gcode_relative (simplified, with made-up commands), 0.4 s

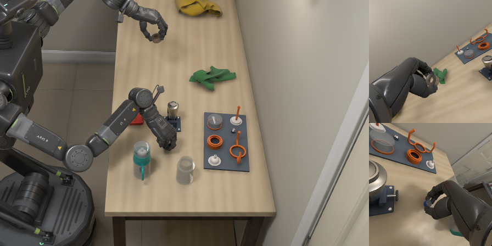R 591 -52 880, 0 0 -100, 90 -43 0, 12, tips 15 32 124, 25 60 125, 5 59 125, -10 41 58, -21 39 53. L 495 280 1116, 29 3 -96, -95 -12 -29, 28, tips 15 -26 125, 21 -69 126, 4 -67 125, -13 -61 122, -28 -63 109. Base. Camera 719 -1328 2356, -3 69 -73, 99 12 7

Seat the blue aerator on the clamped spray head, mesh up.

T1 G91 G1 X0.3 Y20.6 Z63.5 A3.9 B-11.0 C0.1 S0.0
T1 M100 (middle) 1.0 0.9 -0.1
T1 M100 (ring) -0.8 1.4 -1.7
T1 M100 (little) -0.7 1.9 -1.6
T2 G91 G1 X0.0 Y0.0 Z0.0 A0.0 B0.0 C0.0 S12.5
